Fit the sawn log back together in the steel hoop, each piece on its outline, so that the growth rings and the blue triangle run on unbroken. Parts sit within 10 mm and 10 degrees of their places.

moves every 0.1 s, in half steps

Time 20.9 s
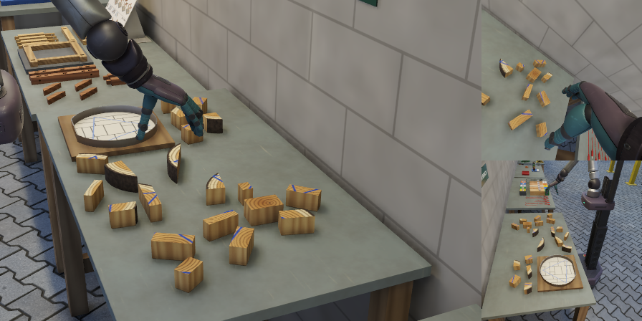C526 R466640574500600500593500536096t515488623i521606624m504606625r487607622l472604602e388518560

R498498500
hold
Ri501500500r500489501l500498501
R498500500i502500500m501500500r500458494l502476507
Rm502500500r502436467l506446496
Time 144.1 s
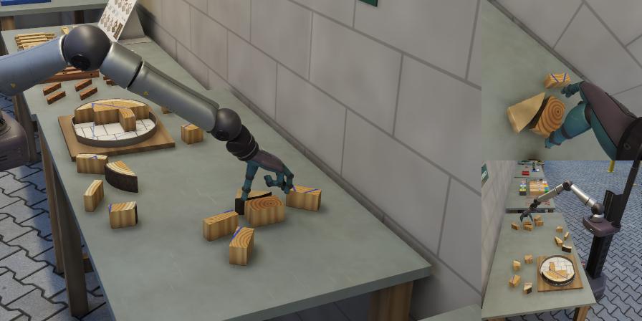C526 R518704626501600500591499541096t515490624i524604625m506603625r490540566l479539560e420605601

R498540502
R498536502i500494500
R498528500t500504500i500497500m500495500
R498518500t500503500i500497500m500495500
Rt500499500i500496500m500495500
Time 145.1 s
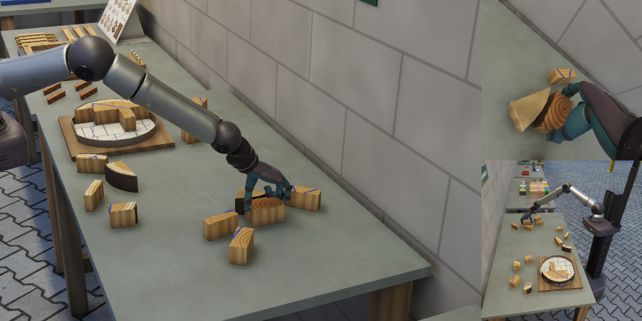C526 R518711626501600500591499542081t515499625i524596626m506596625r490540564l479539557e422610601

Rm500486499r500500497
Ri499486501r500500497l500500498
R498498502r500500497l500500498
R498486502
R495470503r500501497l500501498
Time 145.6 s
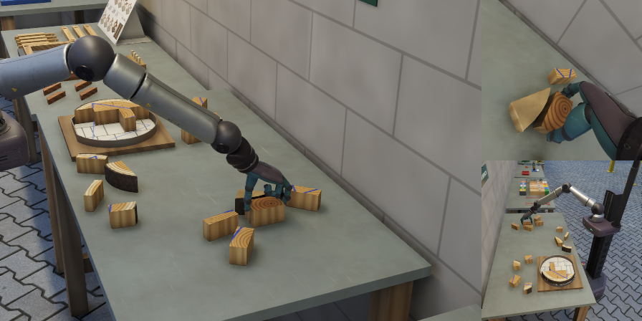C526 R518711626500600500591500542081t515499625i523595626m506595625r490540559l479540554e422610601

R486444512500504498500
R472424526500510498500
R444412557500520500500r499501498l500501498
R418412586500530500500
R394424609500538500500
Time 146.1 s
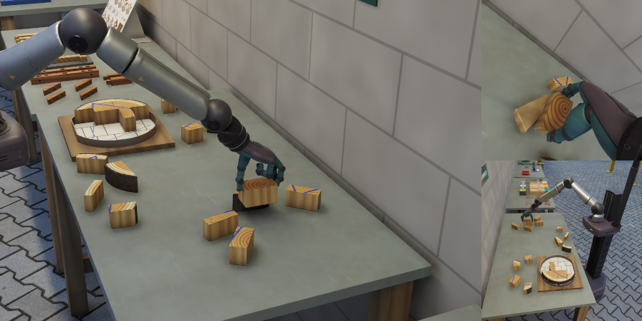C526 R512698633501600500594499534081t515499625i523595626m506595625r490542556l478541551e417594609

R383440615500542500500r500502499
R383460615500544500500
R386476612500544500500
R390486608500544500500e407462707
R393490606500542500500e398482700
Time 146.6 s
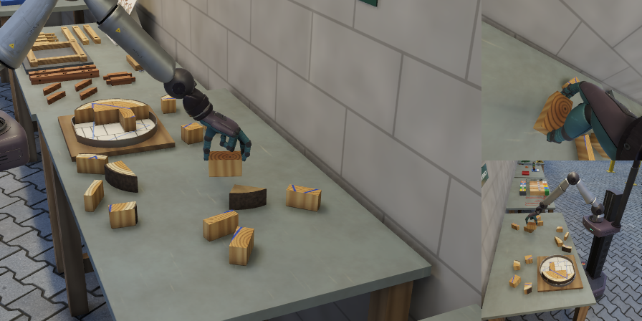C526 R490692656500600500600500506081t515499625i523595626m506595625r490543556l478541551e402575646

R394490609500540498500e385500692
R390492612500542498500e370514684
R387494616498542498500
R385494619498544500500
R382494621498544500500
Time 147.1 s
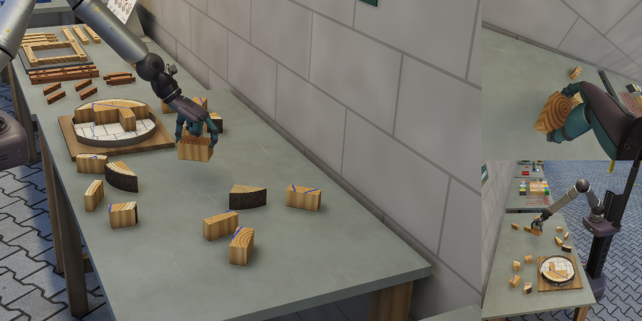C526 R468691679501600500597500478081t515499625i523595626m506595625r490543556l478541551e377577682

R382494623498546500500
R380496623498546500500
R380496623500546498500
R380498623500544500500
R380498623500544500500
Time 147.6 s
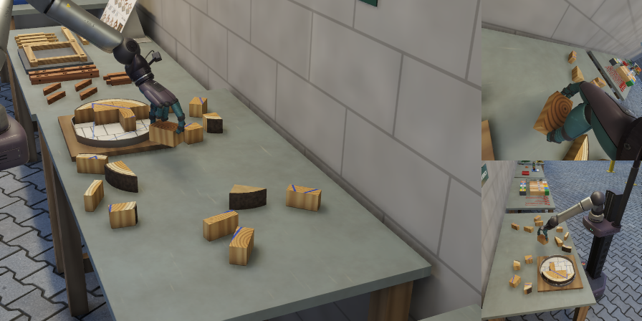C526 R445690703501600500586499449081t515499625i523595626m506595625r490543556l478541551e348589700

R380498621500544500500
R380500621500544500500
R380500621500544500500
R380500623500546502500
R380498623500546502500
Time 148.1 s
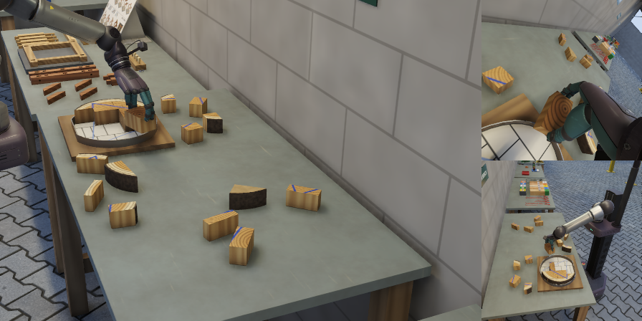C526 R422690728502600500566499425081t515499625i523595626m506595625r490543556l478541551e333599706

R379498621500544502500
R383500615500542502500
R395500603500538502500
R416498583500532502500
R439498560502524502500
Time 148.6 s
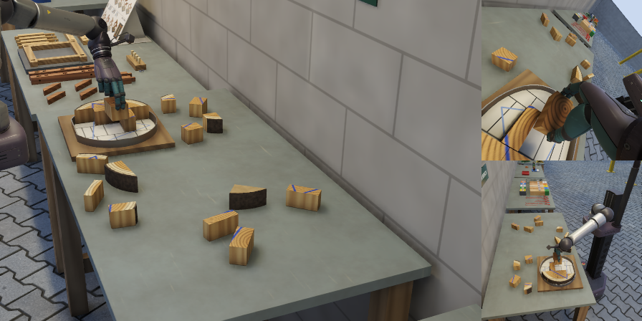C526 R400691750501600499543498410081t515499625i523595626m506595625r490543556l478541551e332610710

R463498537502516502500
R481498520
R491498507
hold
hold
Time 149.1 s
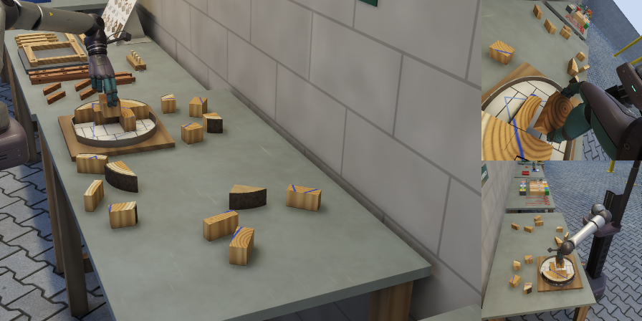C526 R395691755501600499537499407081t515499625i523595626m506595625r490543556l478541551e334613711

hold
hold
hold
R503498494
R505498495
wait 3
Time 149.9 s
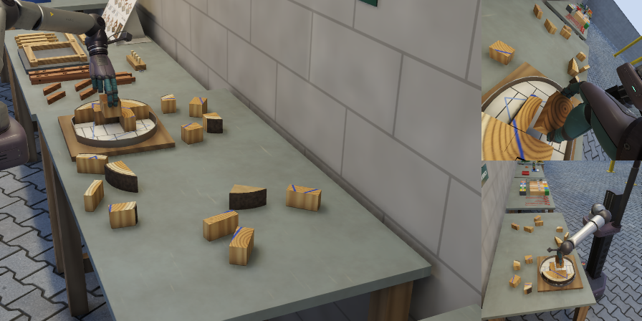C526 R396691755500600499537499407081t515499625i523595626m506595625r490543556l478541551e334613711

hold
R498506500502500500500
R498516500506500501500
R500528498510500503500
R503538494515500506500
R505542493517500506500
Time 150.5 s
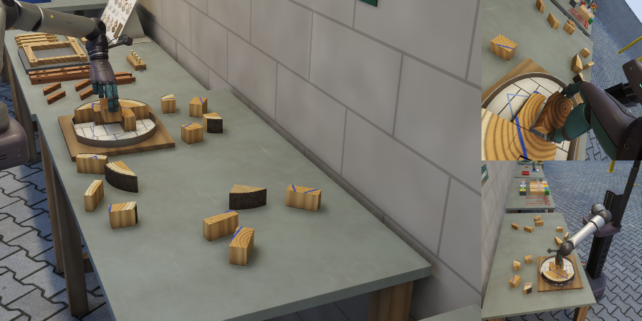C526 R396696755498600504537505407081t515499625i523595626m506595625r490543556l478541551e334613711

R509544495517500506500
R508542501515500506500
R508538503t500519501i500490501m500490500
R506530503t500506500i500497500m500496500
R502520500t500499500i500501500m500501500
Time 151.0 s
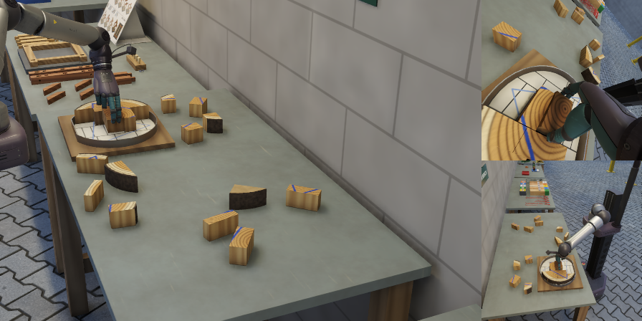C526 R398704756495599512536513408083t515498625i524596625m506596625r490543556l478541551e336613711

Rt500497500i500503500m500503500
R501502496502500500500
R501498496504500501500
R498498498506500503500
R497496504
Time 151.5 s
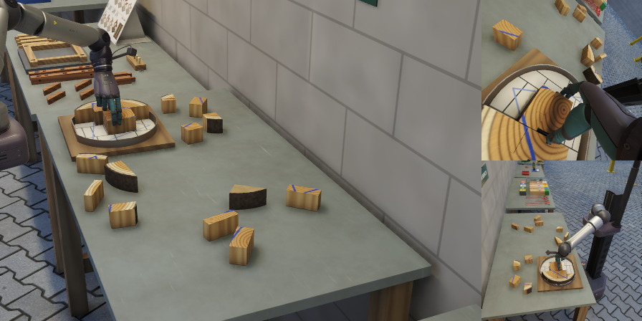C526 R398705757494599514536515408088t515496625i524599625m506598625r490543556l478541551e336613711

R495494507i500501500m500502500r500498504l500500502
R495496507t500499500l500499503
R495496507m500501500r500499503
Rr500500502
Rr500500502l500500502
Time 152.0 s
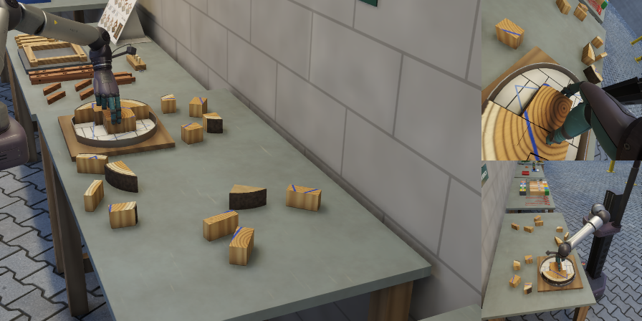C526 R397704758494599515536516408091t515495625i524600625m506600625r490542559l478540554e336613712

hold
Rr500500502
Rl501500501
Rr500499501
R500496498
R498484498493500495500l500499501
R498470500483500492500
R498462502477500491500r500500501
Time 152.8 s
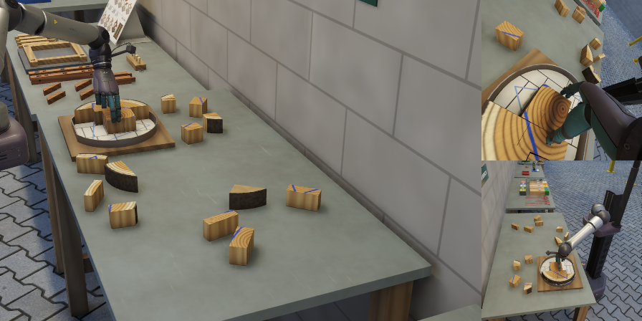C526 R397702758496599512537512408090t515494625i524600625m506600625r490540562l478540556e336614712

R498462502475500491500r500500502l500500502
R500472500
R500482498491500495500t500499500r500500502
Rr500500502l501500501
hold
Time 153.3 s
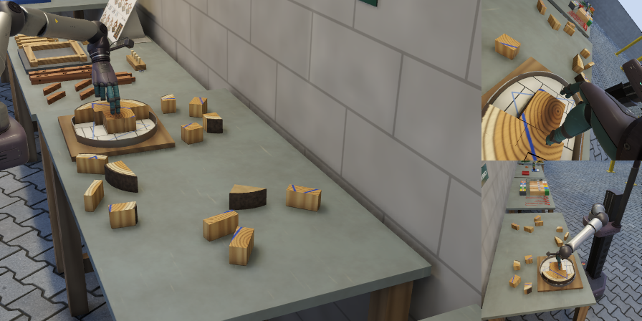C526 R397697758500600501537500407091t515494625i524600625m506600625r490540565l478540558e338618713

hold
Rl500500501
B501500500
B507497500
B519492500
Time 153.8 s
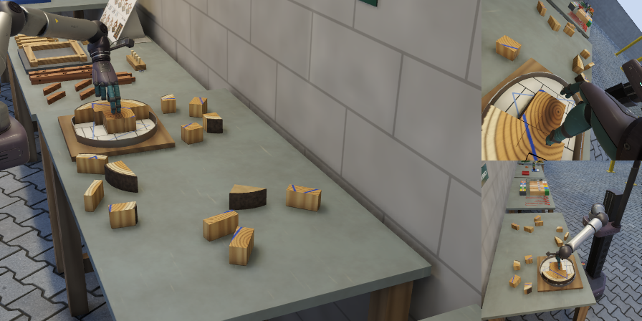C526 R398697759501600500537500407091t515494625i524600625m506600625r490540566l479539560e339618713

B532486500
R506502499 B543481500
B551478500
B555477500
B554477499
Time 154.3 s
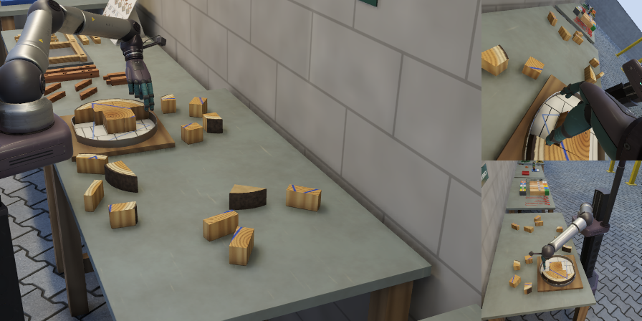C526 R426698767500600500537500407091t515494625i524600625m506600625r490540566l479539560e363618720

B550478499
B544481500
B534485500
B521491500
B508496500
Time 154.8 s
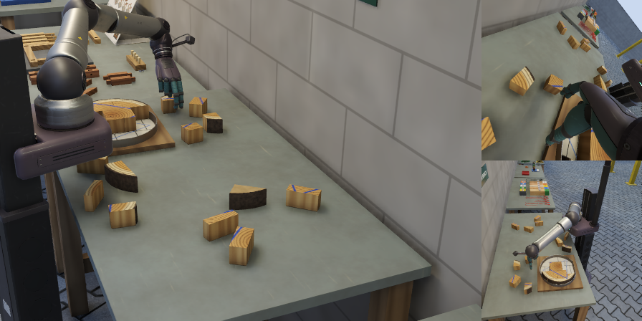C526 R446698773500600500537500407091t515494625i524600625m506600625r490540566l479539560e385617727

hold
hold
hold
hold
hold
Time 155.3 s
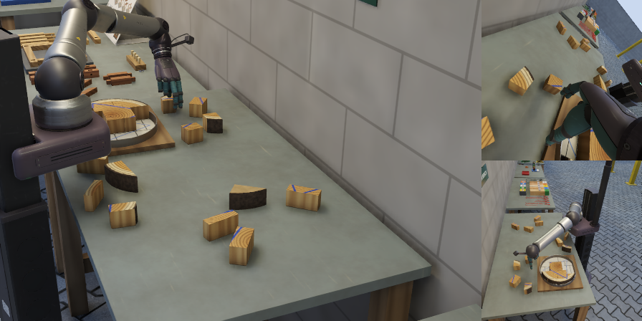C526 R445698772500600500537500407091t515494625i524600625m506600625r490540566l479539560e386618727

hold
hold
R507496481500502500500t500504500i500494500m500494500
R519496462t500510500i500488500m500488500
R539496423500506502500t500510500i500489500m500488500
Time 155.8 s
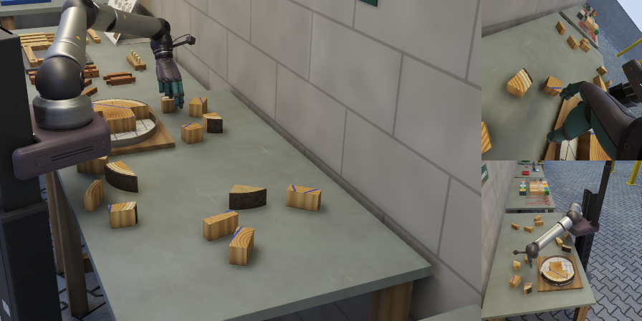C526 R447697769500600500536500407076t515500625i524591626m506592625r490540566l479539560e385617726

R556496389500508502500t500509499i500489500m500488500
R570496360500510500500t500509499i500495500m500495500
R576498345500512500500t500503500i500496500m500496500
R581498339500512500500t500504500
R581498337498514500500t500505500i500497500m500496500l500500499e520464487
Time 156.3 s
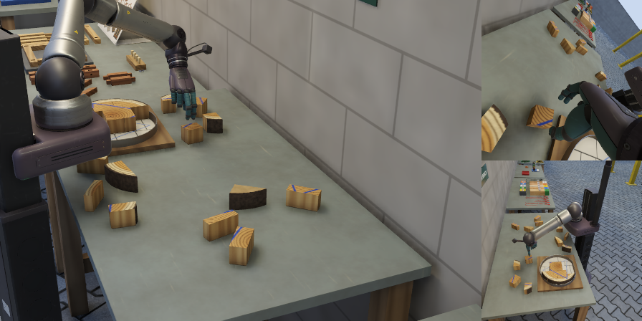C526 R461697742500600501529501404059t515509625i524583626m506583625r490540566l479539560e385606723

R581498335498514500500t500502500i500499500m500499500l500499500
R581498335498514500500t500506500i500496500m500496500r500500499l500500499
R581498335500512500500t500499500i500501500m500501500r500499500l501500500
R581498335500512498500i500501500r500500501
R581498337500512498500r500500501l500500501
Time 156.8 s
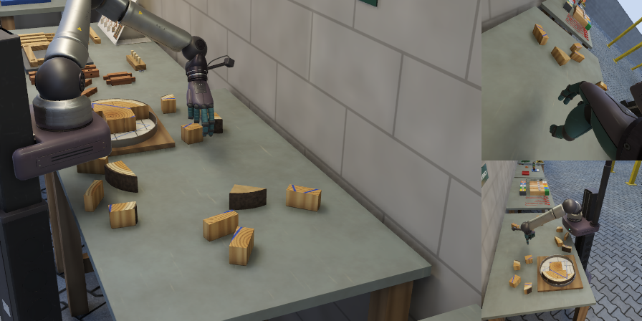C526 R475697714499600501522501402054t515512624i524582626m506582625r490540566l479539559e393600720

R581498337498512500500
R581498337498512500500
R581498335498514500500
R581498335500514500500
R581500337500514498500
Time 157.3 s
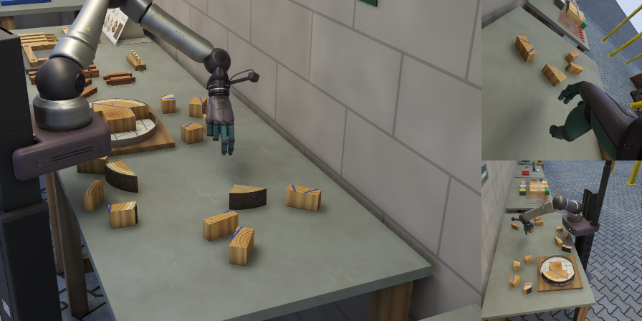C526 R493697679499600500512500401056t515511624i524582626m506583625r490540566l478539560e411598717

R581500337500512498500
R579500339500512498500
R573498353500510500500
R564498372500510500500
R548498402
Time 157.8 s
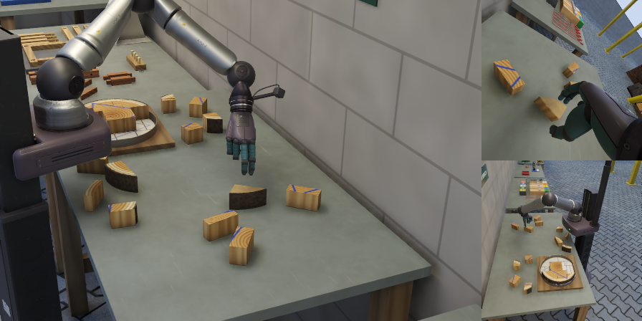C526 R508697651499600501504501400056t515511624i524582626m506583625r490540566l478539560e433599708

R532500432498506500500
R518500460
hold
hold
hold
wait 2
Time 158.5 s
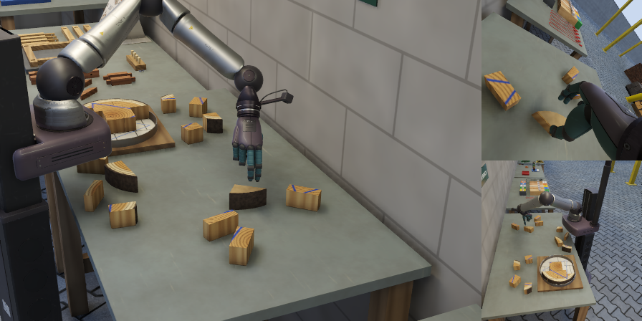C526 R511697644500600500502500400056t515511624i524582626m506583625r490540566l478539560e439600705

hold
R496500497
hold
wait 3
R500500500501500506500
R500500498500500516500
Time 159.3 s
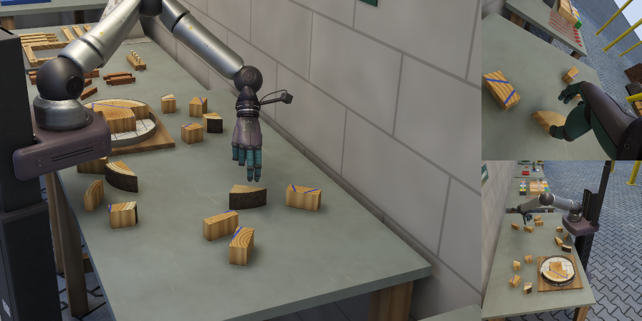C526 R511697644499600500502500400056t515511624i524582626m506583625r490540566l478539560e439600705

R504506499499500536500
R506512497499500554500
R508522499499500568500
R508532499498500576500
R506544499497500578500
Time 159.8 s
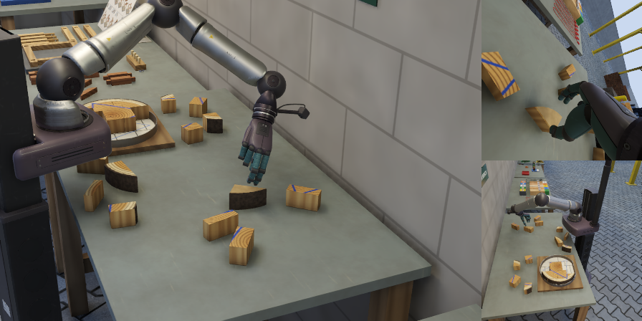C526 R511700644465594499503499400056t515511624i524582626m506583625r490540566l478539560e452608697

R505554497497500578500
R502560498498500572500
R502558498500500563500
R500548500499500548500
R498538500499500534500
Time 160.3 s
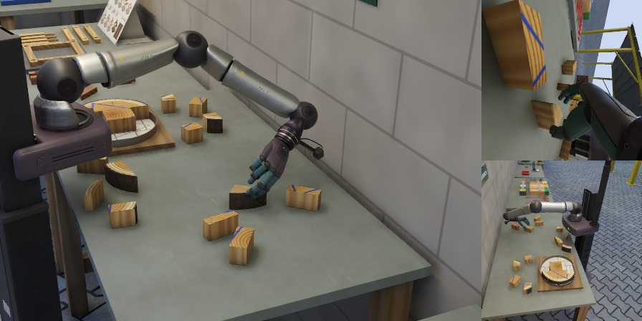C526 R510710644426567497503499400056t515511624i524582626m506583625r490540566l478539560e468631684

R486538498
R474542498
R470538498
R472528500t500505500i500495500m500495500
R480516499
